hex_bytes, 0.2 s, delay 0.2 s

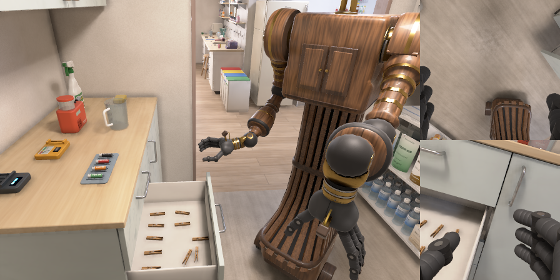R -16 646 1122, -96 22 -18, -24 -31 92, 63, tips 0 -44 145, 23 35 146, 0 37 147, -23 36 146. L 255 472 413, 0 100 0, -77 0 64, 126, tips 0 76 145, 23 -74 147, 0 -74 147, -23 -74 147. Camera 922, 1 46 89, 100 -2 0

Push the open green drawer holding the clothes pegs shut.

62267172B8E27237C19C38008208008007DD8018007DE8008007DE800800800800800800800000800800800800800800800800800800800800
